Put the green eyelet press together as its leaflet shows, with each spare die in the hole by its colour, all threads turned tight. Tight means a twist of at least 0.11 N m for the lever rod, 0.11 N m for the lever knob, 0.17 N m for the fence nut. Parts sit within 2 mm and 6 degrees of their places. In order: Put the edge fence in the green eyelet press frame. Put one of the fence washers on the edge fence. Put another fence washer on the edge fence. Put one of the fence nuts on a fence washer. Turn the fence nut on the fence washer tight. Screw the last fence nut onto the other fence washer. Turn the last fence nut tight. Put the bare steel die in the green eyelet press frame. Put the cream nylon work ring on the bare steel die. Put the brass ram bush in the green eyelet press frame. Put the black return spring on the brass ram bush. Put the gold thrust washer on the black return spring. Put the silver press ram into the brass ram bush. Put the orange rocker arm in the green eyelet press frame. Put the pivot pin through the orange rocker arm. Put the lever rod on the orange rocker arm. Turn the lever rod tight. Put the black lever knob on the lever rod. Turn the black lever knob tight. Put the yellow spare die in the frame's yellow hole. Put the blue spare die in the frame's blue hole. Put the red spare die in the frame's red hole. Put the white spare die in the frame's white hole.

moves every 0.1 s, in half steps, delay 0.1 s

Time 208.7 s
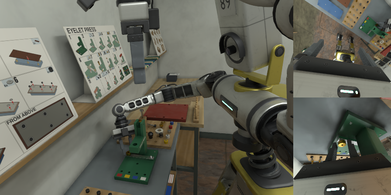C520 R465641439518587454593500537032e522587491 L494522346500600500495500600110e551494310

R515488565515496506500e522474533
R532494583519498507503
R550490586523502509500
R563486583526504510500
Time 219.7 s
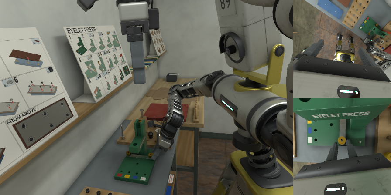C520 R495642431450587503506500600028e535589500 L494522346500600500495500600110e551494310

R453500505
R457500499
R485500492
R524500488
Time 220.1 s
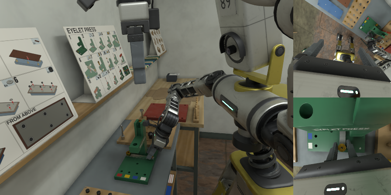C520 R489642432450587503506500600028e534588500 L494522346500600500495500600110e551494310

R549500493
R541500502
R512500511
R475500513
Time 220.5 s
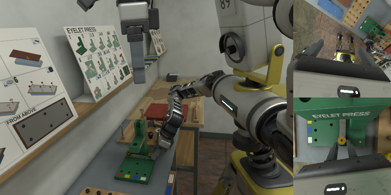C520 R495642431450587503506500600028e535590500 L494522346500600500495500600110e551494310

R451500507e486488499
R457500499
R485500492
R524500488
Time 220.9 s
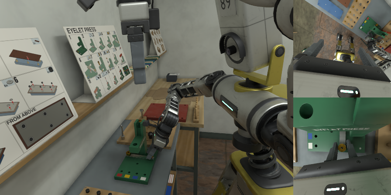C520 R489642432450587503506500600028e533588500 L494522346500600500495500600110e551494310

R547500495
R539500504
R517500512
R503500510
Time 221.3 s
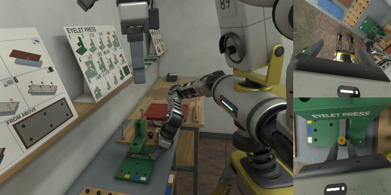C520 R495642431450587503506500600028e535589501 L494522346500600500495500600110e551494310

hold
hold
hold
R473500505
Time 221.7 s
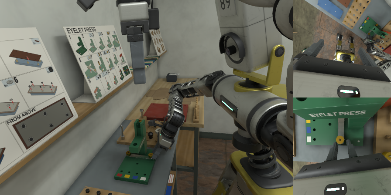C520 R496642432450587503505500600028e536589501 L494522346500600500495500600110e551494310

R450500505
R456500500
R485500492
R522500489
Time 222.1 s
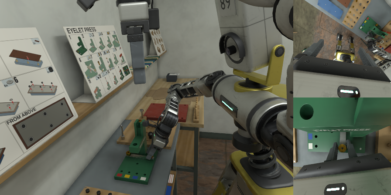C520 R489642432450587503506500600028e534589500 L494522346500600500495500600110e551494310

R548500492
R539500504
R513500510e510486512
R476500512
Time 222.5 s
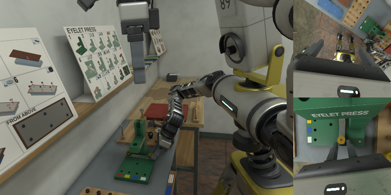C520 R495642432450587503506500600028e535590500 L494522346500600500495500600110e551494310

R451500507
R460500499
R485500492
R524500488
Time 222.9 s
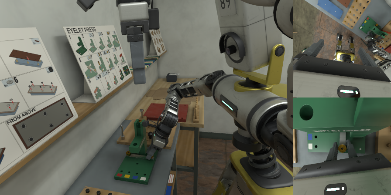C520 R489642432450587503506500600028e534588500 L494522346500600500495500600110e551494310

R548500492
R541500502
R513500513
R476500512
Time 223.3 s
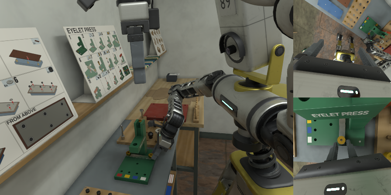C520 R495642432450587503506500600028e535589500 L494522346500600500495500600110e551494310

R453500505
R457500499
R485500492
R524500488
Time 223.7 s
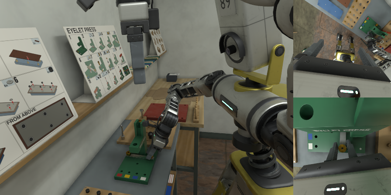C520 R489642432450587503506500600028e534589500 L494522346500600500495500600110e551494310

R547500495e505502503
R539500504
R512498511
R476500512
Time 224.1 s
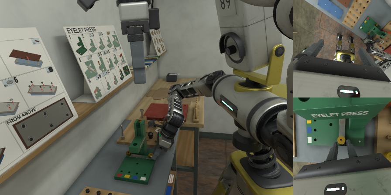C520 R495642431450586503506500600028e535589500 L494522346500600500495500600110e551494310

R453502505
R459500498
R487500490
R524500488
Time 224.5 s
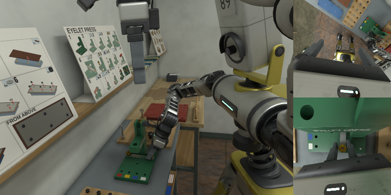C520 R489642432450587503506500600028e533588500 L494522346500600500495500600110e551494310

R547500495
R541500502
R513500510
R476500512
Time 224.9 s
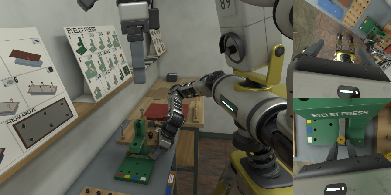C520 R495642431450587503506500600028e535589500 L494522346500600500495500600110e551494310

R451500507
R459500498
R485500492
R524500488e493504495
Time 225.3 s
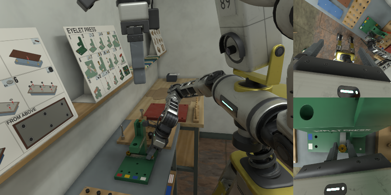C520 R489642432450587503506500600028e534589500 L494522346500600500495500600110e551494310

R547500495
R541500502
R515500511
R476500512
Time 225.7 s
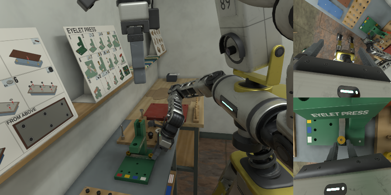C520 R496642431450587503506500600028e534589500 L494522346500600500495500600110e551494310

R451500507
R457500499
R485500492
R522500489
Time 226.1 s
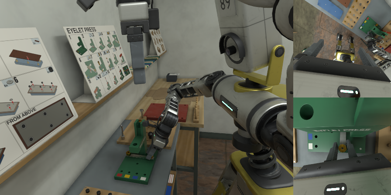C520 R489642432450587503506500600028e534588500 L494522346500600500495500600110e551494310

R546500493
R539500504
R519498510
R503500510
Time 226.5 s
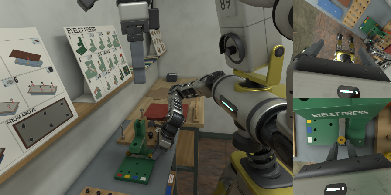C520 R496642431450587503506500600028e535590500 L494522346500600500495500600110e551494310

hold
hold
R471500506
R450500505
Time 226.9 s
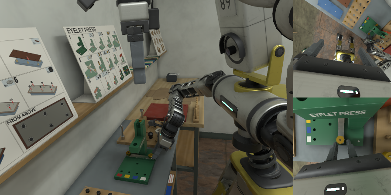C520 R495642432450587502505500600028e536589501 L494522346500600500495500600110e551494310

R457500499e481494490
R484500490
R524500488
R547500495
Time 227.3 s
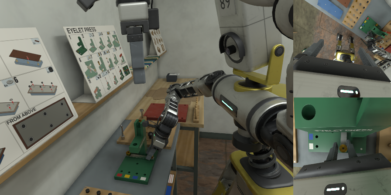C520 R489642431450587503506500600028e533588500 L494522346500600500495500600110e551494310

R541500502
R515500511
R476500512
R451500507
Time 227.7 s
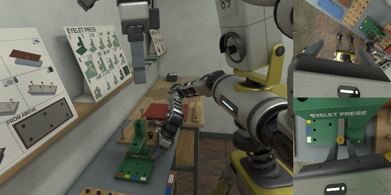C520 R495642432450587502505500600029e535589501 L494522346500600500495500600110e551494310

R456500500
R482500491
R524500488
R549500493
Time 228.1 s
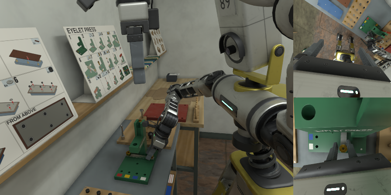C520 R489642431450587503506500600028e533589500 L494522346500600500495500600110e551494310

R541500502
R515498511
R476500512
R451502507e486486499
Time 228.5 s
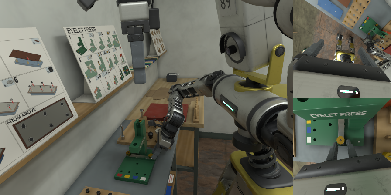C520 R495642432450587503505500600029e536589501 L494522346500600500495500600110e551494310

R456500500
R482500491
R524500488
R546500493
